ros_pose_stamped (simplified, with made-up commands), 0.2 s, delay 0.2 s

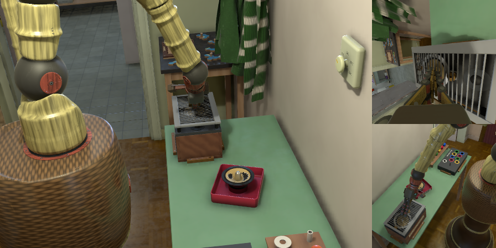R 492 381 167, 10 64 -76, -11 -75 -65, 0. Base. Camera 187 -1089 956, 15 85 -50, 97 -22 -7
pose: {position: {x: 0.4920, y: 0.3810, z: 0.1672}, orientation: {x: -0.935, y: 0.070, z: -0.027, w: 0.346}}
gripper: {position: 0.0000}
base: {forward: 0.0000, left: 0.0000, turn_left: 0.000}

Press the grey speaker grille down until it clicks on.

pose: {position: {x: 0.4907, y: 0.3807, z: 0.1576}, orientation: {x: -0.937, y: 0.073, z: -0.024, w: 0.340}}
base: {forward: 0.0001, left: 0.0001, turn_left: 0.000}
